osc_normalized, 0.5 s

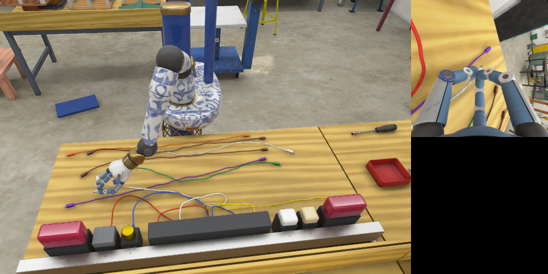R 527 -345 56, 26 -78 -57, -75 -53 40, 2, tips 0 -13 146, 1 1 140, -11 7 146. Base. Camera 1170 -39 962, -69 10 -72, 12 99 2

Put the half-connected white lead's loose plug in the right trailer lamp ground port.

[0.148, -0.138, 0.046, -0.041, -0.029, 0.566, 1.00, 0.000, 0.000, 0.000, 0.000, 0.000, 0.000, 0.000, 0.000, 0.000, 0.000, 0.000, 0.000]
